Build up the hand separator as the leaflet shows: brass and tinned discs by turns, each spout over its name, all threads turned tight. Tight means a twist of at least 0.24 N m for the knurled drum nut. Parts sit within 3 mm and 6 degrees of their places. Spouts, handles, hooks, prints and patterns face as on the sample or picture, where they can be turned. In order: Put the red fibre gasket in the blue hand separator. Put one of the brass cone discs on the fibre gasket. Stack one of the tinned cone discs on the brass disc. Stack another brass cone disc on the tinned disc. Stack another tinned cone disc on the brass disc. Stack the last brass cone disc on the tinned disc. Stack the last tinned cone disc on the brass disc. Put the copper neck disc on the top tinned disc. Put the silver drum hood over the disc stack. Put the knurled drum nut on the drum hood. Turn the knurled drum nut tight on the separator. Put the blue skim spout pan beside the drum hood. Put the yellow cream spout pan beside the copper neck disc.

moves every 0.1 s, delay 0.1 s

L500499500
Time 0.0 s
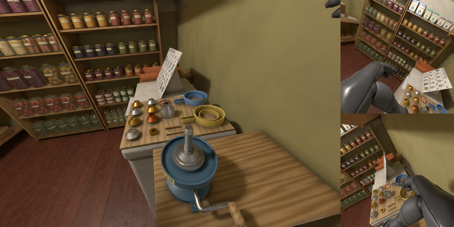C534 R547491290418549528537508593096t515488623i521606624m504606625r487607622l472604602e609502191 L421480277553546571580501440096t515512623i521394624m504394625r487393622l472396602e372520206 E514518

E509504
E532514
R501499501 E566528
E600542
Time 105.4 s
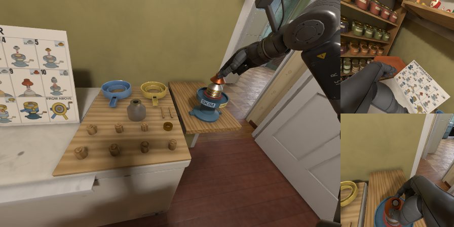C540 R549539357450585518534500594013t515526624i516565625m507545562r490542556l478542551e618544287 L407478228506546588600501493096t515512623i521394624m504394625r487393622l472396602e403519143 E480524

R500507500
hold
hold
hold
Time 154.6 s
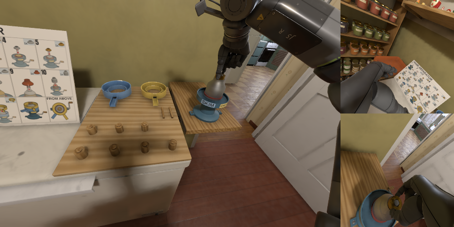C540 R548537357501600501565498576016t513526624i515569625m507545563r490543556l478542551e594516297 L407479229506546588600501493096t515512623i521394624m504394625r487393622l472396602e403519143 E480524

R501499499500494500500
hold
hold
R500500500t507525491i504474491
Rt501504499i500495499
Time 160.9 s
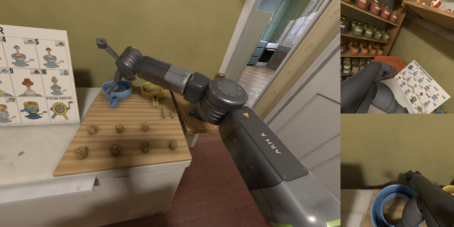C540 R439571380440580507510500599096t515464607i521629607m504630608r488630604l469625583e536541315 L407479228506546588600501493096t515512623i521394624m504394625r487393622l472396602e404519142 E480524

R501510499
R501505499
hold
hold
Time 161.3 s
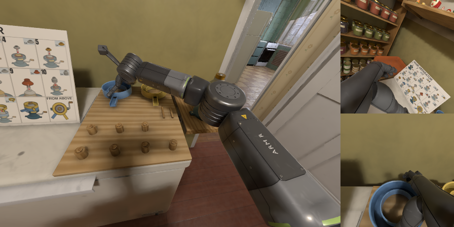C540 R439574380440580507510500599096t515464606i521629607m504630608r488630604l469625583e536543315 L407479228506546588600501493096t515512623i521394624m504394625r487393622l472396602e404519142 E480524

Rt500503503i500498503m500497503r500498503l501498503
Rt500508507i500492507m500492507r500492507l502494508
Rt500512509i500488510m500489510r500488510l502491510
Rt499511508i500487510m500488509r500487509l502490510
Rt499502503i500492506m500491507r500491506
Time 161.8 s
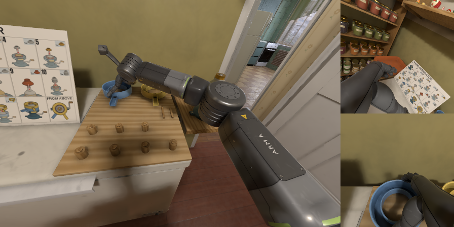C540 R439574380440580506510500599096t516471613i522622615m504621617r488619614l471616593e536542315 L407479228506546588600501493096t515512623i521394624m504394625r487393622l472396602e404519143 E480524

Rt499501499i499497500m500501497r500498501l500498502
Rt499501499m500503496
Rt499507503i498495502m500499499r500499501l500499501
Rt499509506i499496503m500496503r500496503l500496503
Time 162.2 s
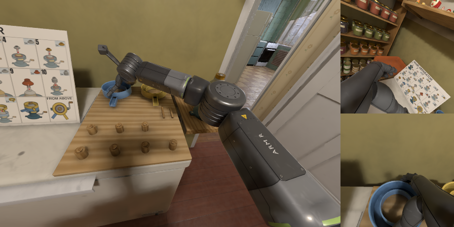C540 R439574380440580507510500599096t517469611i521620615m504621615r488617615l472614595e536542315 L407479229506546588600501493096t515512623i521394624m504394625r487393622l472396602e404519143 E480524

Rt498507504
Rt499506502i499494503r500498501
Rt499506502m500497501r500497501
R502496500i499493503m500496501
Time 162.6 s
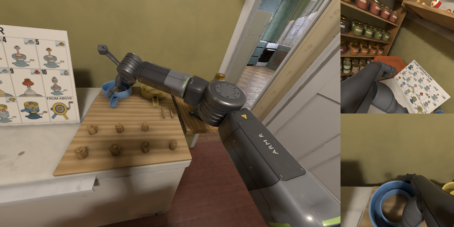C540 R439574380440580507510499599096t516475615i522620616m504619618r488616617l472610598e536542315 L407479229506546588600501493096t515512623i521394624m504394625r487393622l472396602e404519143 E480524

R502489500t499505503i499492504m500495502r500496502
R507477499499501500500
R514466496499503500500t498505502i499490504m500494502r501495502
R525461493500505500500t497507502i499490504r501494502
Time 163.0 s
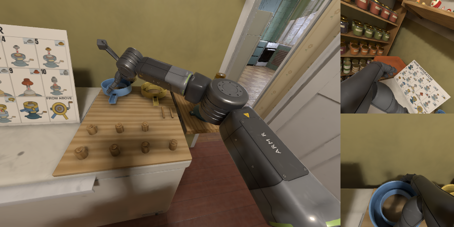C540 R441569380440580507511500599096t517476617i521620616m504619618r487616617l472610598e536541314 L407478228506546588600501493096t515512623i521394624m504394625r487393622l472396602e404518142 E480524

R534462491500506500500
R541467491500507500500t497508503i499489505m501493502r501494502
R546472490499508500500
R550475489500509500500t497509503i499488505m501492502r501493502
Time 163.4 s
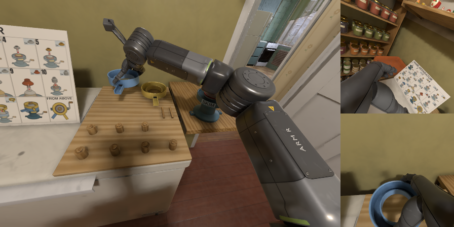C540 R453555377441580512520500598096t517477617i521620616m504619618r487616617l472610598e546533315 L407478228506546588600501493096t515512623i521394624m504394625r487393622l472396602e404519142 E480524

R553477487500509500500
R555478487500509500500t497510503i499487505m501491502
R556479487499510500500e544487489
R556479487499510500500
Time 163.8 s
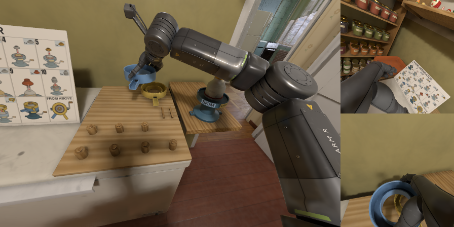C540 R476546372443580520534500594096t517477617i521620616m504619618r487615617l472610598e567526312 L407478228506546588600501493096t515512623i521394624m504394625r487393622l472396602e404519142 E480524

R556480487499510500500
R555479487500510500500
R555479487500510500500t496509503
R555479487500510499500
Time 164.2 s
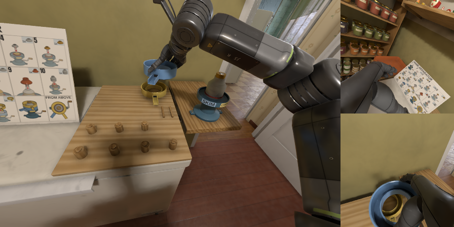C540 R494539368446579527545500589096t517477617i521620616m504619618r487615617l472610598e579523307 L407478228506546588600501493096t515512623i521394624m504394625r487393622l472396602e404518142 E480524

R556479487499510499500
R555480487499510500500
R555480487499510500500t496508502r502492503e532498480
R554481488500510500500
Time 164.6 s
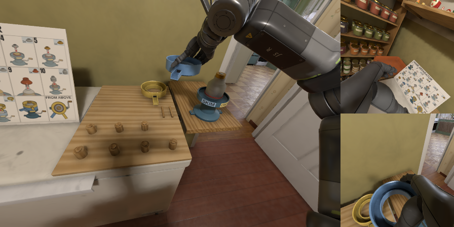C540 R516531363450580534556501583096t516477617i521620616m504619618r487615617l472610598e593523301 L407478228506546588600501493096t515512623i521394624m504394625r487393622l472396602e404518142 E480524

R553483487500510499500
R552489488500510500500
R548495489499509500500t496507502i498487505m501490502r501491503
R542505491499508500500
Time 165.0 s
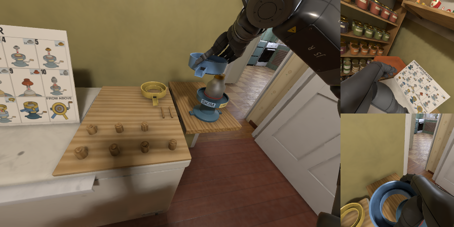C540 R536526359455580540567501574096t516478617i521620616m504619618r488616617l472610598e604524294 L407478228506546588600501493096t515512623i521394624m504394625r487393622l472396602e403519143 E480524

R532514492500506499500
R521521494
R511522497500502500500
R504516499
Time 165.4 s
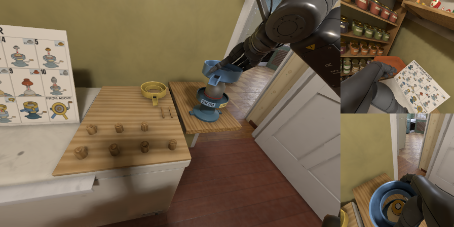C540 R548533357458580543572501569096t516478617i521620616m504619618r487615617l472610598e613531289 L407478228506546588600501493096t515512623i521394624m504394625r487393622l472396602e403519143 E480524

Rm501490503r502490503
hold
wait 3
R499500500
R498500500
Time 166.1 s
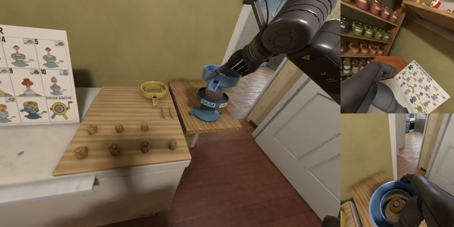C540 R548535357458580543572501569096t516478617i521620616m504619618r487615617l472610598e614533288 L407478228506546588600501493096t515512623i521394624m504394625r487393622l472396602e403519143 E480524

hold
hold
hold
R500506498501500499500
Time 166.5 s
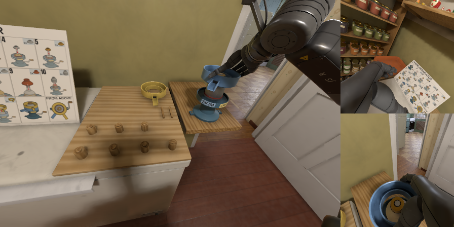C540 R548536357458580543572501569096t516478617i521620616m504619618r487615617l472610598e613532289 L407478228506546588600501493096t515512623i521394624m504394625r487393622l472396602e403519143 E480524

R500514497501500498500t497507502m502489503r502489504
R500523497e506507496
R500526498e508509495
R500527499e506509496
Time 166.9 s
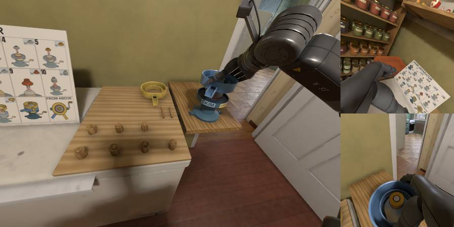C540 R548542356459580544572499569096t517477617i521619616m504618619r488615618l472610598e615534288 L407478228506546588600501493096t515512623i521394624m504394625r487393622l472396602e403519143 E480524

R500525500
R500518500
R500511500
Rt494507502r502488504
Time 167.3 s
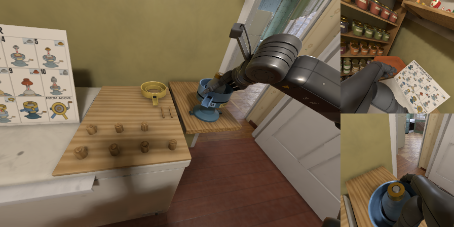C540 R548551356459580544572499569096t518477617i521619616m504618619r488615618l472610598e617538286 L407478228506546588600501493096t515512623i521394624m504394625r487393622l472396602e403518143 E480524

hold
hold
R500500500t499504502i499494503m501495502r501494502
Rt501500500i500501500m499500500r500500499
Rt499499499i500501499m500501499r500501499l500501499
